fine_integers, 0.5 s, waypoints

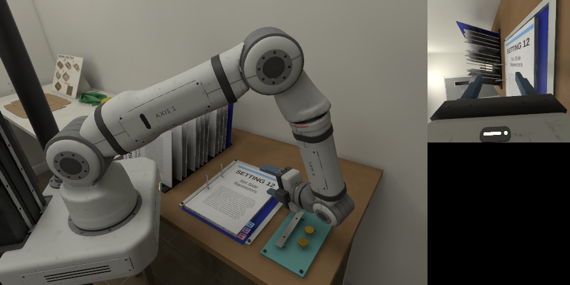R 490 116 100, -40 88 -26, 22 -18 -96, 72. Base. Camera 280 -510 609, 8 87 -49, 99 -14 -8
48983,11581,9960,-17651,-5013,2067,7197,0,0,0

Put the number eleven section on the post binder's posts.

41721,23597,17949,-17003,-11770,1824,1447,35,0,0
